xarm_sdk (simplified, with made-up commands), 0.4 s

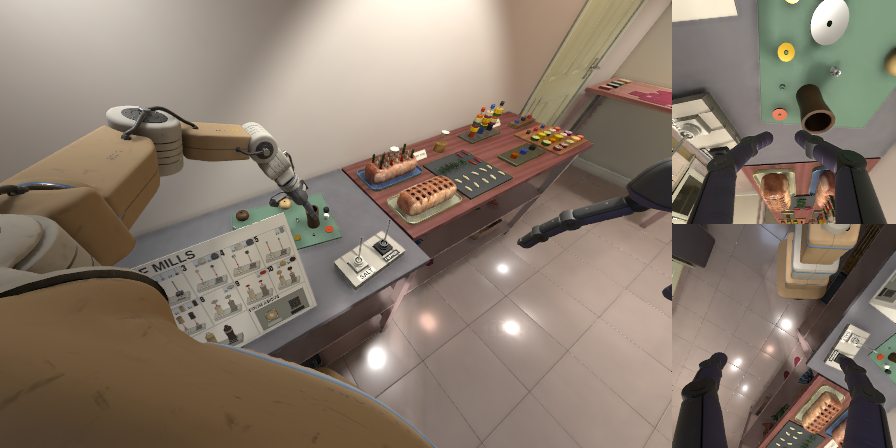R 375 -165 438, 0 0 -100, 0 100 0, 126, tips 0 -74 146, 0 74 147. L 514 383 134, 32 -20 -93, 54 84 0, 24, tips 0 20 146, 0 -20 147. Base. Head 30 48. Camera 85 41 678, 58 33 -75, 50 -87 0
right.set_servo_cartesian([374.6, -165.0, 438.4, -179.9, -0.1, -180.0])
right.set_gripper_position(850)
right.move_thumb(0.0, -74.4, 146.1)
right.move_index(0.0, 73.6, 146.7)
left.set_servo_cartesian([513.5, 383.1, 133.6, 179.8, 22.3, 147.3])
left.set_gripper_position(162)
left.move_thumb(0.0, 20.5, 145.8)
left.move_index(0.0, -20.2, 146.8)
base.move(0.0, 0.0, 0.0)
head.move(30.0, 48.1)

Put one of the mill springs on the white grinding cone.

right.set_servo_cartesian([374.6, -165.2, 438.4, -179.9, -0.1, -180.0])
left.set_servo_cartesian([506.8, 466.6, 111.8, 179.9, 22.0, 160.6])
left.set_gripper_position(167)
left.move_thumb(0.0, 20.2, 146.2)
left.move_index(0.0, -20.3, 147.4)
base.move(-0.1, 0.0, 0.0)
